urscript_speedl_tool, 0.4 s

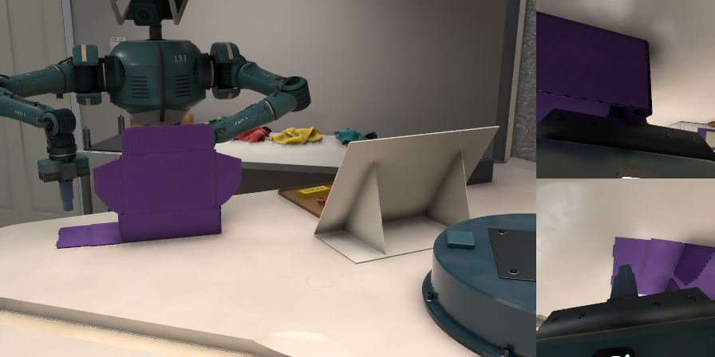R -497 469 1453, 1 100 0, 82 -1 58, 0. L -142 521 1515, 14 86 -49, 97 -2 26, 9. Base. Camera 542, 0 27 96, 100 1 0

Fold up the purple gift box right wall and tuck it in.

speedl(in_tool([-0.033, -0.121, 0.121, -0.01, 0.00, 0.86]), a=5) # right
rq_move(255) # right
speedl(in_tool([0.000, 0.000, 0.000, 0.00, 0.00, 0.00]), a=5) # left
rq_move(255) # left
set_base([0.000, 0.000, 0.000])
